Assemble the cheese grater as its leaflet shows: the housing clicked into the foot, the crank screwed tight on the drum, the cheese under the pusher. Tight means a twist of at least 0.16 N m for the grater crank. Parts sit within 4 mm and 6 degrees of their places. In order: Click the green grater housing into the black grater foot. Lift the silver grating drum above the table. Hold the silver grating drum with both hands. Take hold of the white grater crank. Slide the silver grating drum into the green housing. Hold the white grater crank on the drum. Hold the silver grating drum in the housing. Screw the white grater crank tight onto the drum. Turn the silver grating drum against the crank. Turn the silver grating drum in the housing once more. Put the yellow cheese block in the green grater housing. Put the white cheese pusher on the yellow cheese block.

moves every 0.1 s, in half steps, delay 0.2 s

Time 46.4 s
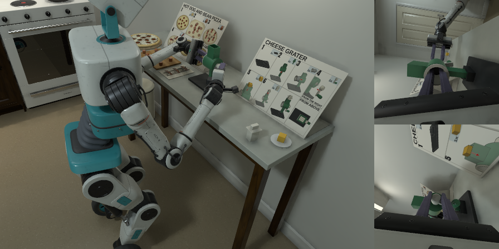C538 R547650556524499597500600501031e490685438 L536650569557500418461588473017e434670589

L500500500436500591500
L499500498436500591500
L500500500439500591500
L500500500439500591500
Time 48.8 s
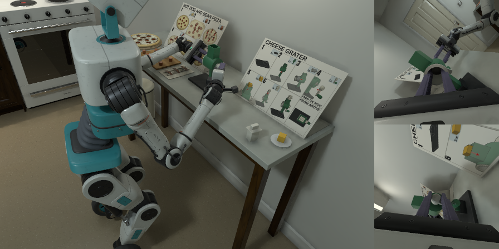C538 R547650556524499597500600501031e490685439 L536650569557500418455584469027e434670589

L499500498563500410500
L501500497564500409500
L502500499564500409500
L502500499564500409500
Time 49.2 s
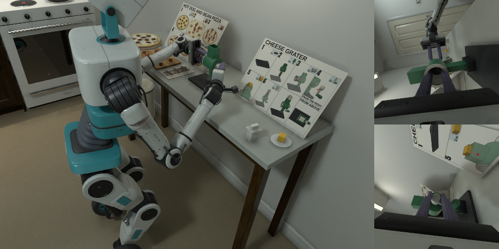C538 R547650557524499597500600501031e490685439 L536650569557500418529594520027e436672586

L502500499558500415490
L501500497532500452500
L500500500502500499500
L500500500470500544500
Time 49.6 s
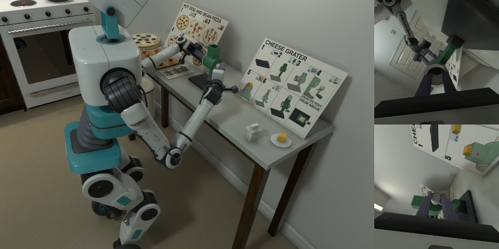C538 R547650557524499597500600501031e489685439 L536650569557500418566560545018e438673584

L500500500448500576500
L500500500439500589500
L500498500436500591500
L500500500436500591500
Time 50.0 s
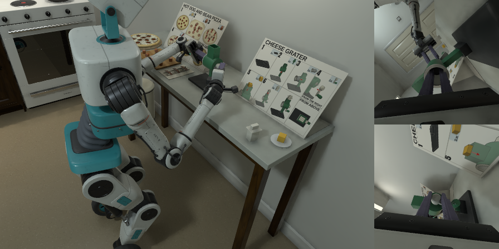C538 R547650557524499597500600501031e489685439 L536650569557500418528594520017e437672586

L500502500436500591500
L500500500437500592500e485492518
L500500500439500591500
L500500500437500590500
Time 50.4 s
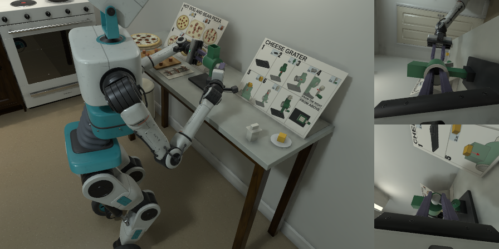C538 R547650557524499597500600501031e489685439 L536650569557500418454583468017e435671588

L502500499436498591500
L500500500436500591500
L500500500436500591500
L500500500436500591500
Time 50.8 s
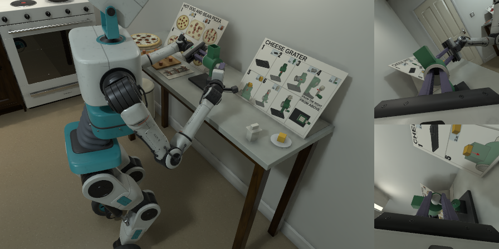C538 R547650557524499597500600501031e489685439 L536650568557500418420525445017e432669592

L500498500437500590500
L501500502437500590500
L501500502442500585522
L500500500468500548500
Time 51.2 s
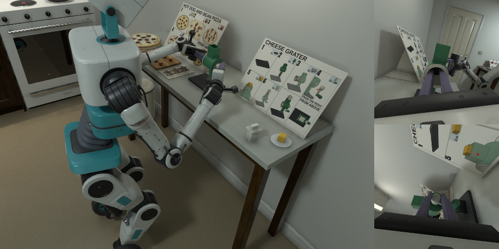C538 R547650557524499597500600501031e490685439 L536650569557500418436437456017e430667595

L500500500499500503500
L500500500530500456500
R500500500 L500500500552500424500
L499500498563500410500
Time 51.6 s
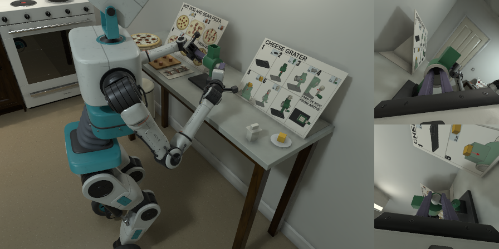C538 R547650557524499597500600501031e490685439 L536650569557500418431446452027e430667595

L502500499563500408500
L502500499561500409500
L500500500563500410500
L499500498564500409500
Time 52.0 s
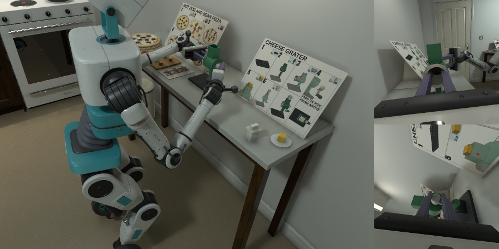C538 R547650557524499597500600501031e489685439 L536650569557500418421526445027e432669591

L502500499563500408500
L502500499561500409500e508504490
R500500500 L500500500563500410500
L500500500564500409500
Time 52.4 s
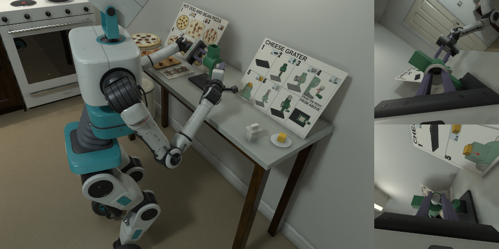C538 R547650557524499597500600501031e489685439 L536650569557500418455584469027e434671589

L499500498564500409500
L501500497563500410500
L502500499563500410500
L502500499564500409500
